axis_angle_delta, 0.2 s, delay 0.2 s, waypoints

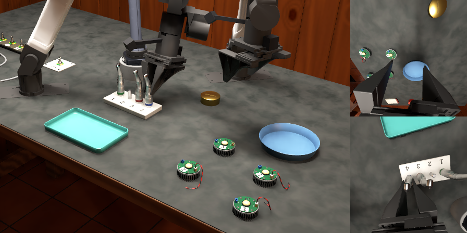R 227 -7 64, 17 -20 -96, -77 -64 0, 19. L 357 175 154, 5 -2 -100, -42 91 -4, 75. Camera 1350 -233 644, -84 22 -50, 23 97 4

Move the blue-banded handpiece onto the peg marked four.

right position: 0.0 -0.5 -0.3; rotation: -0.45 -0.62 0.64 0.2; gripper: 2.8
left position: 0.0 -0.1 0.0; rotation: 0.08 0.53 0.84 0.1
